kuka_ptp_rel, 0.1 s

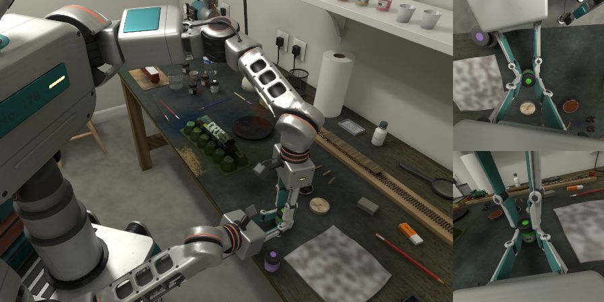R joints 30 3 -41 88 -156 44 -26, 647 122 21, 57 74 -36, 79 -61 0, 33. L joints 99 17 -106 69 -108 93 -127, 650 127 64, 0 0 -100, -49 87 0, 34. Torso joints 255. Camera 642 -446 706, -19 75 -64, 97 25 0

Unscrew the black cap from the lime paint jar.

R: GRIP(23.6)
L: PTP_REL {A1 -0.03, A2 0.09, A3 0.45, A4 0.06, A5 -0.42, A6 0.51, A7 6.53}
L: GRIP(24.7)
